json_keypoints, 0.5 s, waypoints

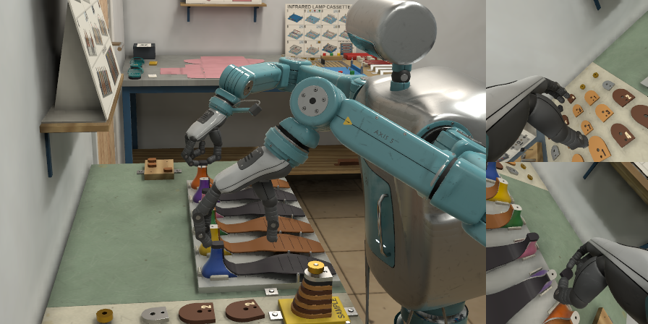R 519 -243 97, 0 -1 -100, 90 43 0, 11, tips 17 28 106, 18 65 107, 6 44 65. L 499 379 207, 0 0 -100, -100 -1 0, 80, tips 15 1 125, 24 -94 125, 7 -94 125. Base. Camera 597 1209 602, -12 -94 -32, -99 12 2
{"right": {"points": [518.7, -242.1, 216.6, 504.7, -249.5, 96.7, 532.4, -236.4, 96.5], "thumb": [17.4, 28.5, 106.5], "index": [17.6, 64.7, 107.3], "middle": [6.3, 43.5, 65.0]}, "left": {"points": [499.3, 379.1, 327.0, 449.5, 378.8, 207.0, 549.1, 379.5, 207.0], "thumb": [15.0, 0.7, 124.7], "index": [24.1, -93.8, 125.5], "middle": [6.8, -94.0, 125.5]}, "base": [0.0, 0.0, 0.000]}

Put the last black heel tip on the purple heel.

{"right": {"points": [514.2, -229.5, 202.9, 505.2, -233.7, 82.9, 523.3, -225.3, 82.9], "thumb": [17.4, 31.5, 104.5], "index": [17.9, 61.9, 106.1], "middle": [6.3, 43.5, 64.9]}, "left": {"points": [499.7, 378.9, 326.7, 449.4, 378.6, 206.9, 549.4, 379.2, 206.6], "thumb": [15.0, 0.4, 124.7], "index": [24.0, -93.5, 125.5], "middle": [6.8, -94.2, 125.5]}, "base": [0.0, -0.4, 0.000]}
